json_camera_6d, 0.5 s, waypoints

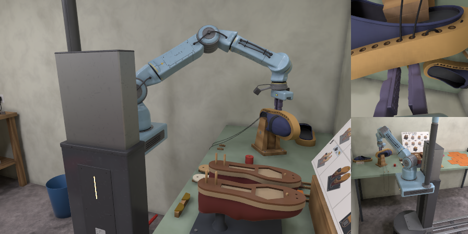R 451 -34 1041, 5 97 25, -14 -24 96, 12. Base. Camera 1222, -2 -97 -24
{"arm": {"position": [0.451, -0.034, 1.041], "rotation": [-0.989, 0.082, -0.123, -0.139, -0.238, 0.961], "gripper": 0.012}, "base": [0.000, 0.000, 0.000]}

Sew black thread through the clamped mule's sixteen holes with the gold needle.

{"arm": {"position": [0.452, -0.034, 1.041], "rotation": [-0.989, 0.082, -0.123, -0.139, -0.238, 0.961], "gripper": 0.000}, "base": [0.000, 0.000, 0.000]}
